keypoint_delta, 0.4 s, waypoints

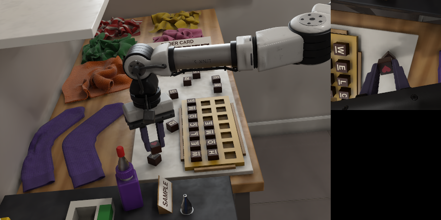R -102 599 790, 0 100 -2, -94 0 -34, 25. Camera 671, -7 54 84, 99 12 0

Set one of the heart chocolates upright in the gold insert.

R582500589477500523522500483
